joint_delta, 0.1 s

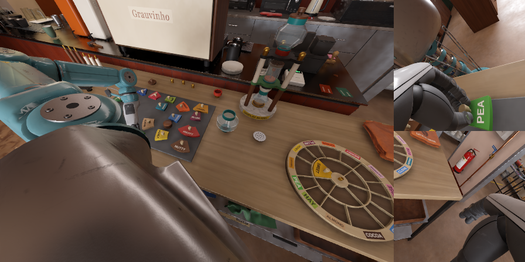R joints -6 49 49 139 56 -108 28, 328 -460 202, 0 0 -100, 94 -34 0, 96, tips 15 -12 123, 21 106 124, 4 106 125. L joints 86 116 -108 104 117 -86 -134, 132 514 55, 0 0 -100, 40 91 0, 8, tips 15 -35 124, 24 -57 125, 7 -57 125. Torso joints 313. Base. Head 52 52. Camera 113 59 522, 39 49 -78, 78 -62 0

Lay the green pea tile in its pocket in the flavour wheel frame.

R500500500499500500500500t500500500 L498504550565513492583492t500493498i499504499m500503499 B500500500
